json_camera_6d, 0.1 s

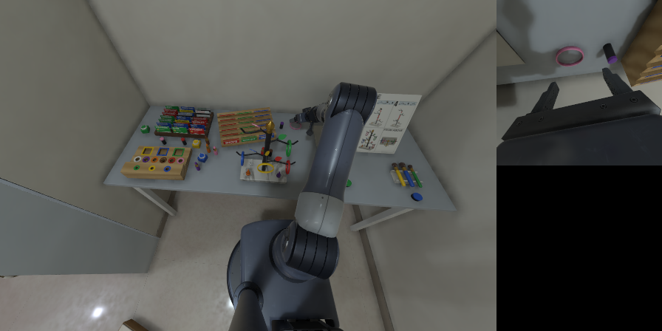R 291 -264 948, -17 -14 97, -97 22 -14, 87. Base. Camera 742, 0 -54 -84
{"arm": {"position": [0.291, -0.264, 0.948], "rotation": [0.193, 0.966, 0.173, -0.965, 0.219, -0.142], "gripper": 0.087}, "base": [0.000, 0.000, 0.000]}

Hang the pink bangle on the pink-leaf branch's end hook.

{"arm": {"position": [0.295, -0.283, 0.974], "rotation": [0.130, 0.982, 0.141, -0.986, 0.143, -0.088], "gripper": 0.087}, "base": [0.000, 0.000, 0.000]}
